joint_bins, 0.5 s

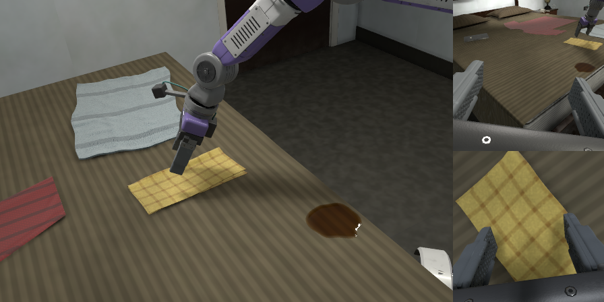R joints 78 49 -10 66 29 21 145, 128 -817 67, 15 -43 -89, -94 -33 0, 74. L joints 20 37 1 115 66 75 11, 417 67 289, 7 -99 -7, -97 -5 -25, 94. Torso joints 142. Camera 870 -423 637, -77 -29 -56, -29 95 -9

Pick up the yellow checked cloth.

133 144 134 118 133 120 123 179 128 128 128 128 128 128 128 255 128
